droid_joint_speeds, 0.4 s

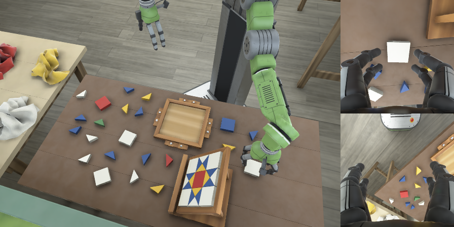R joints -26 -39 88 62 123 143 60, 386 -45 239, 0 0 -100, 0 100 0, 126, tips 18 -74 147, 18 74 147, -18 74 147, -18 -74 147. L joints 63 6 37 44 147 104 -147, 292 607 57, 0 0 -100, 62 -78 0, 64, tips 18 40 147, 18 -40 147, -18 -40 147, -18 40 147. Torso joints 846. Base. Camera 698 744 914, -23 -49 -84, -87 49 -4

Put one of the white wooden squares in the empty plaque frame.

[0.00, 0.00, 0.00, 0.00, 0.00, 0.00, 0.00, 0.00, 0.000, 0.000, 0.000, 0.000, 0.000, 0.000, 0.000, 0.000, 0.000, 0.000, 0.000, 0.000, -0.01, 0.11, -0.19, -0.09, 0.11, -0.23, 0.11, 0.49, 0.000, 0.000, 0.000, 0.000, 0.000, 0.000, 0.000, 0.000, 0.000, 0.000, 0.000, 0.000, 0.000, 0.000, 0.000, 0.000]
